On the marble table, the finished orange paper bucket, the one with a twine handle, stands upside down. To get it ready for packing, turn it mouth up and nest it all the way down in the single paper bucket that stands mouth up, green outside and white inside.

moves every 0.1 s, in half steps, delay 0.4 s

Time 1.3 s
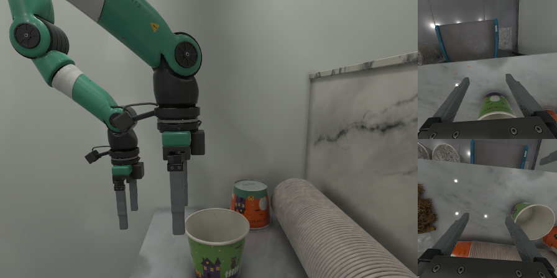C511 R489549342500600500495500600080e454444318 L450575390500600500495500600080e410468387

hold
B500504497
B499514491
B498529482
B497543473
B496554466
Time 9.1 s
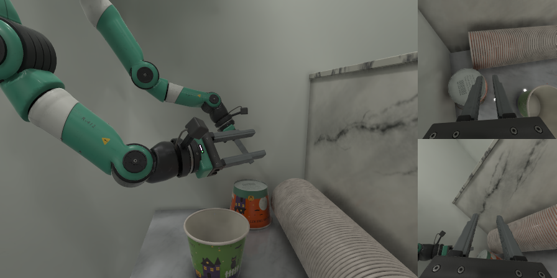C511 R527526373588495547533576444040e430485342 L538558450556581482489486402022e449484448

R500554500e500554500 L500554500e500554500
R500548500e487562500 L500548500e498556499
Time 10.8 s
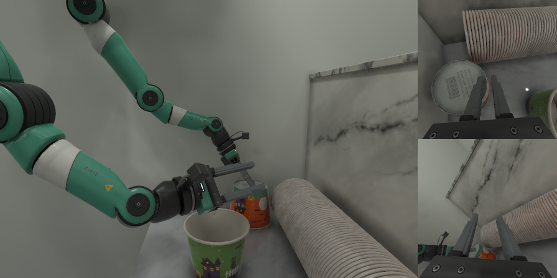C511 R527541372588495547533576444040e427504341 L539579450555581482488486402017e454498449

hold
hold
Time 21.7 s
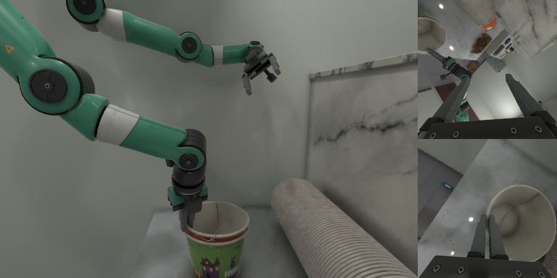C511 R486581387491589544589488545006e441495350 L538490414494546412575444466080e484459456

hold
R500500500500500500512
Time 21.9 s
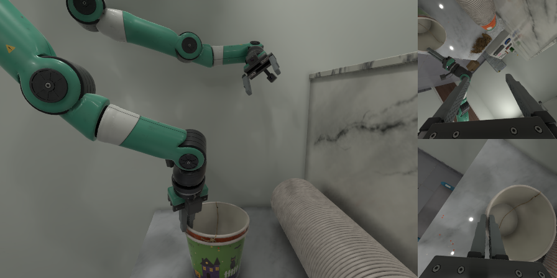C511 R486581387491589544589488545006e442495350 L538490414494546412575444466080e484459456

hold
hold
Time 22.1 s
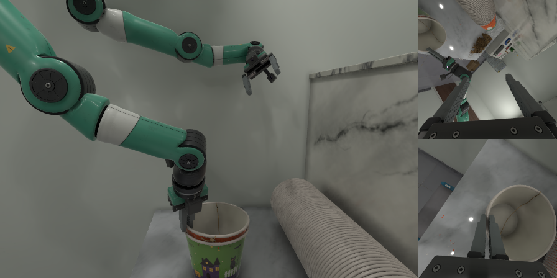C511 R486581387491589544589488545006e442495350 L538490414494546412575444466080e484459456

hold
hold
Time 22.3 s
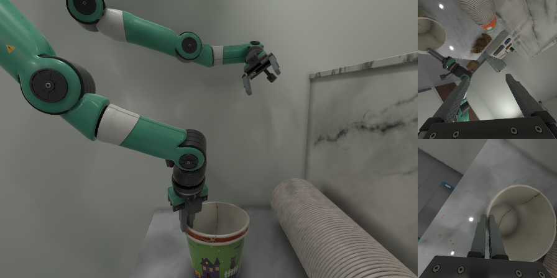C511 R486581387490589544589488545006e442495350 L538490414494546412575444466080e484459456

hold
R500492496
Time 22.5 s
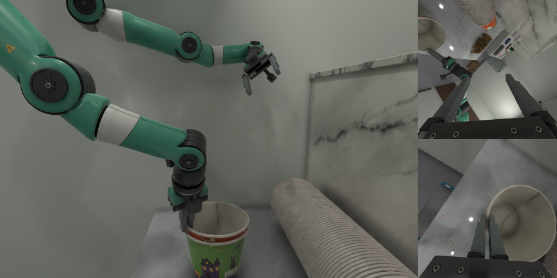C511 R486581387490589544589488545015e442494350 L538490414494546412575444466080e484459456

R504474488
R506452480500500500540
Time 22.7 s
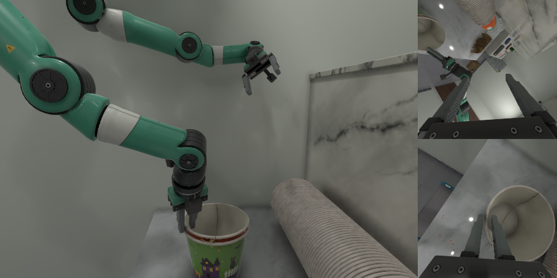C511 R486581387491589544589488545018e442495350 L538490414494546412575444466080e484459456

R507428474500500500540
R504414471500500500540
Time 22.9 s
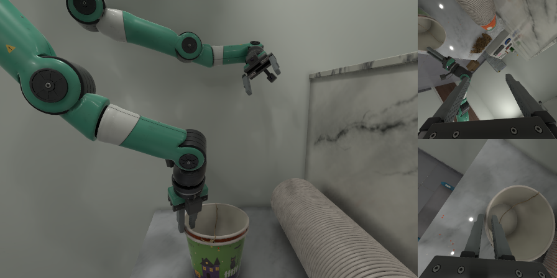C511 R486581387491589544589488545018e441495349 L538490414494546412575444466080e484459456

R504404471501500503540
R502408474501500503530
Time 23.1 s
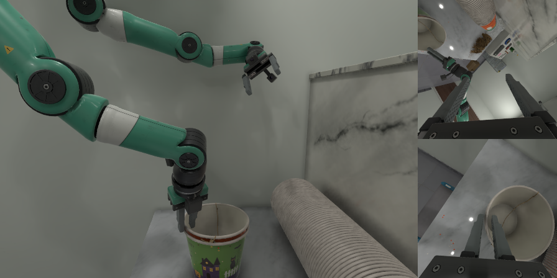C511 R487579386491589544589487545018e439496348 L538490414494546412575444466080e484459456

R504418480
R503438486
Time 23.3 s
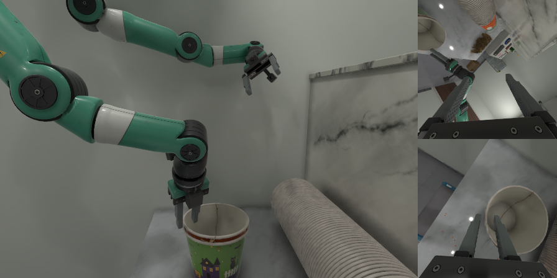C511 R487573384491589544589487545043e436498347 L538490414494546412575444466080e484459456

R501464494500500500500
hold
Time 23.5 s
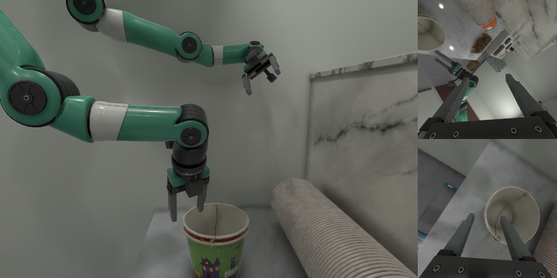C511 R487565382491589544589488545072e435499346 L538490414494546412575444466080e484459456

hold
hold
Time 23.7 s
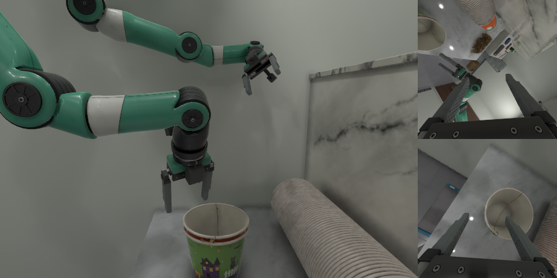C511 R488558380490589544589488544080e435499345 L538490414494546412575444466080e484459456

hold
hold
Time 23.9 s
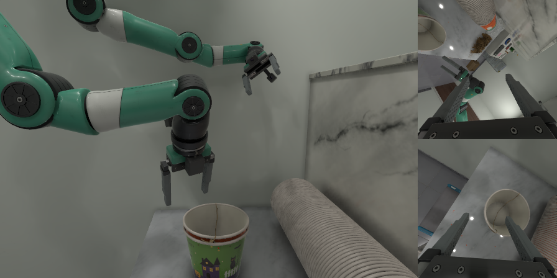C511 R488555380491589544589488544080e435500345 L538490414494546412575444466080e484459456

hold
hold
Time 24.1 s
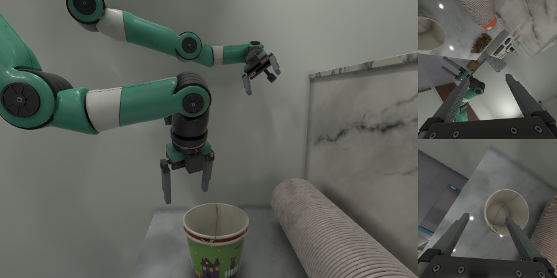C511 R488555380490589544589488544080e435500345 L538490414494546412575444466080e484459456

hold
hold
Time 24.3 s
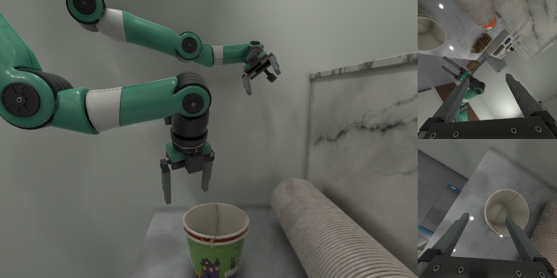C511 R488555380490589544589488544080e435500345 L538490414494546412575444466080e484459456

hold
hold
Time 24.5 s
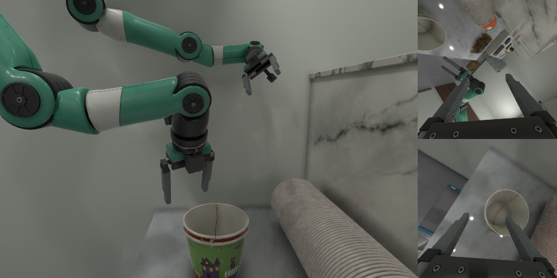C511 R488555380490589544589488544080e435500345 L538490414494546412575444466080e484459456

hold
hold
